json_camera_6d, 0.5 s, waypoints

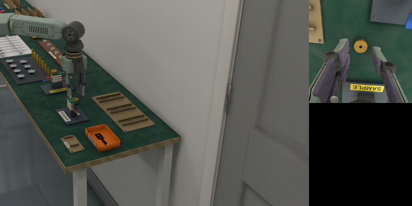R -314 -47 1810, -6 88 46, -80 24 -54, 36. Camera 867, 6 -88 -47
{"arm": {"position": [-0.314, -0.047, 1.810], "rotation": [0.591, 0.404, -0.698, -0.805, 0.235, -0.545], "gripper": 0.036}}

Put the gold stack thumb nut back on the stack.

{"arm": {"position": [-0.316, -0.025, 1.821], "rotation": [0.590, 0.407, -0.697, -0.806, 0.239, -0.542], "gripper": 0.033}}
